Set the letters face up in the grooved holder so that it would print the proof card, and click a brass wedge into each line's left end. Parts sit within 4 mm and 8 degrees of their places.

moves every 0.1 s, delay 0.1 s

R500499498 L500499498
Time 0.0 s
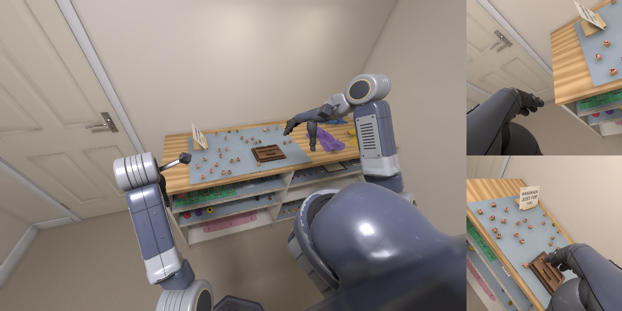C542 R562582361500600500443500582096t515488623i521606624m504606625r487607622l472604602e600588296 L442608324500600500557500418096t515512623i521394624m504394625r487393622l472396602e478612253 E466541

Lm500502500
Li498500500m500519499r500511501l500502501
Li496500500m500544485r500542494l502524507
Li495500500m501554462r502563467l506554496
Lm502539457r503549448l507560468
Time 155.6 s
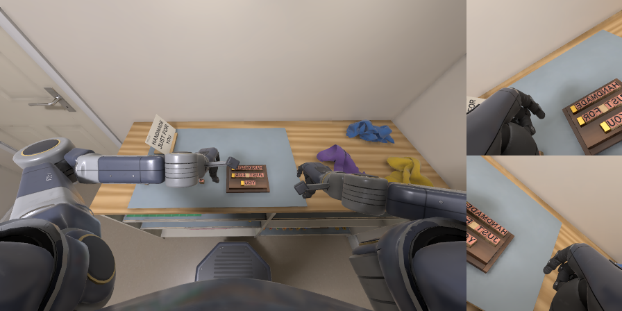C555 R562622304500600500499500600042t515508624i515585625m507544575r490540566l479539560e627537247 L488618316517599500501500400041t515492624i515415625m507456575r490460566l478461560e401572293 E500554

hold
hold
hold
hold
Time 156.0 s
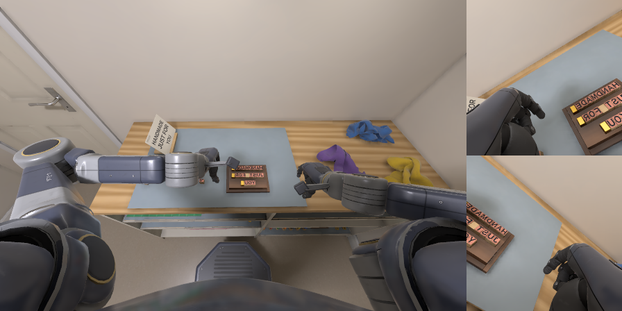C555 R562622304500600500499500600042t515508624i515585625m507544575r490540566l479539560e628537247 L488618316517599500501500400041t515492624i515415625m507456575r490460566l478461560e401572294 E500554

hold
hold
hold
hold
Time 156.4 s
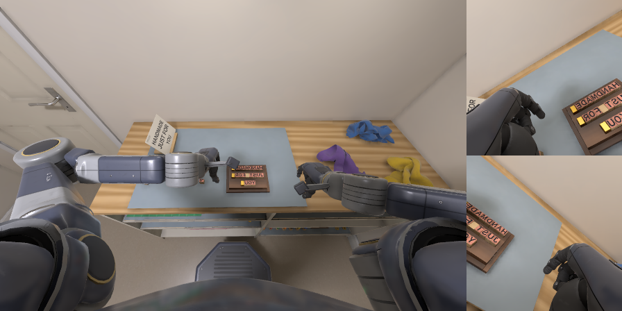C555 R562622304500600500499500600042t515508624i515585625m507544575r490540566l479539560e627537247 L488618316517599500501500400041t515492624i515415625m507456575r490460566l478461560e401572293 E500554

done
